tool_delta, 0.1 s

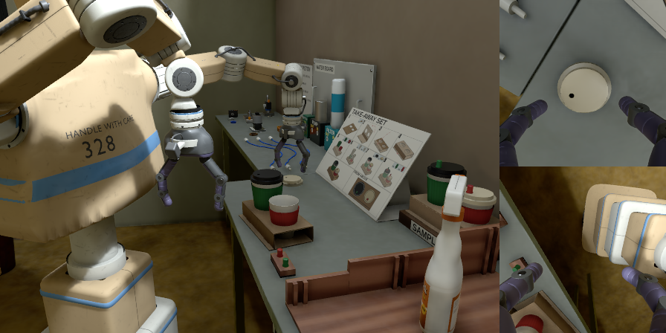R -117 299 724, 0 100 1, -97 0 24, 88, tips 0 -53 146, 0 52 146. L 133 426 1337, -1 100 0, 78 0 -63, 79, tips 0 48 146, 0 -47 147. Base. Camera 487, -1 30 95, 100 2 0

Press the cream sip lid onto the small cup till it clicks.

R500500500500500500501t500500500i500500500 L502501501500501500501i500499500 B500500500
